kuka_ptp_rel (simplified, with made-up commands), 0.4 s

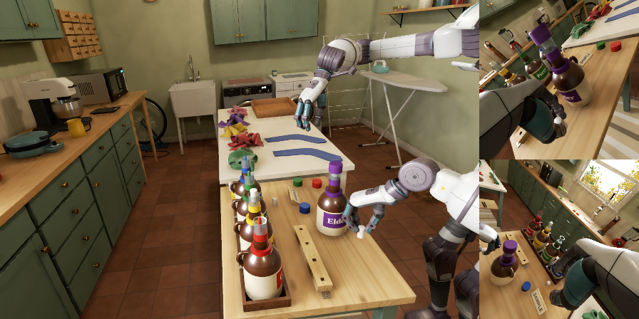R joints 84 63 -76 121 66 -61 30, 620 -200 318, 0 0 -100, 87 50 0, 41, tips 22 27 153, 34 89 155, 9 88 154. L joints 28 42 -42 120 30 -66 23, 539 112 65, 1 0 -100, -86 50 -1, 11, tips 21 -41 153, 34 -70 155, 9 -75 154. Torso joints 554. Camera 925 804 664, -2 -91 -42, -100 6 -8

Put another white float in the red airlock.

R: PTP_REL {A1 0.01, A2 0.05, A3 0.02, A4 0.08, A5 -0.02, A6 -0.01, A7 0.04}
L: PTP_REL {A1 8.54, A2 -0.24, A3 2.55, A4 -4.16, A5 8.98, A6 -3.80, A7 -4.32}
L: GRIP(0.0)
